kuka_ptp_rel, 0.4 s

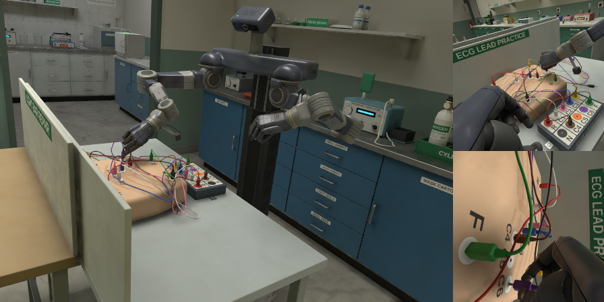R joints 27 83 -102 90 24 -66 32, 625 -117 116, 45 -53 -72, 79 61 4, 0, tips 13 37 124, 16 58 126, 7 45 63, -10 43 56, -22 41 51. L joints 83 78 -67 84 128 -88 -28, 416 325 259, -18 -50 -85, -75 63 -21, 11, tips 15 -28 125, 15 -65 126, 7 -43 74, -10 -41 66, -21 -39 60. Torso joints 543. Base. Camera 1359 940 590, -74 -58 -33, -64 76 10

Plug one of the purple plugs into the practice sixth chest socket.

R: PTP_REL {A1 2.11, A2 -3.48, A3 -1.63, A4 1.34, A5 -8.29, A6 1.86, A7 5.23}
R: SET_thumb({thumb_x 1.5, thumb_y -0.3, thumb_z 0.6})
R: SET_index({index_x 0.4, index_y -0.1, index_z 0.9})
L: PTP_REL {A1 -0.24, A2 0.04, A3 -0.06, A4 -0.25, A5 -0.05, A6 0.03, A7 -0.03}
L: GRIP(11.2)
